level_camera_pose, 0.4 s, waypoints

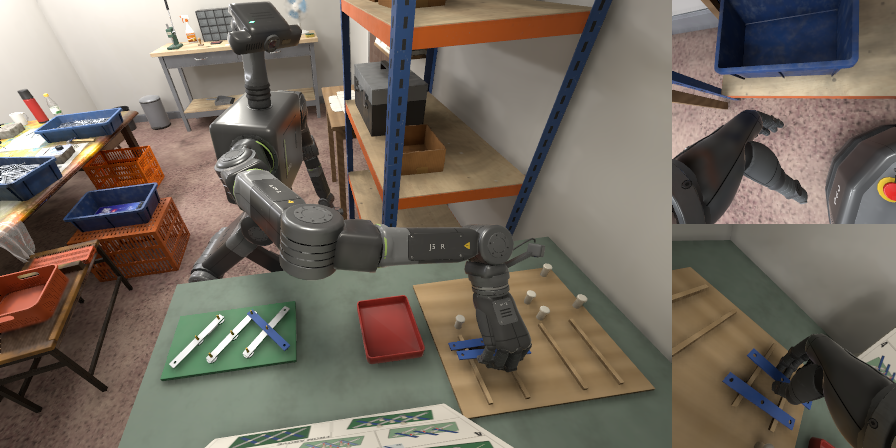R 272 580 284, 0 100 0, 22 0 -97, 12, tips 16 32 125, 21 60 126, 4 58 125, -12 55 122, -27 55 109. L -92 1125 1224, -33 84 -44, -65 -54 -54, 96, tips 15 12 123, 21 -106 124, 4 -106 125, -13 -107 122, -28 -104 102. Base. Camera 1472, -4 65 76, 100 6 0
R568645321500600500522500403012t500500500i500500500m500500500r500500500l500500500 L477781556467584456435446446096t500500500i500500500m500500500r500500500l500500500 B500500500

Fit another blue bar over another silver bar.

R572640336500600500501500400000t500510498i500494498m500498499r500498499l500501500 L477781556468584456435447446096
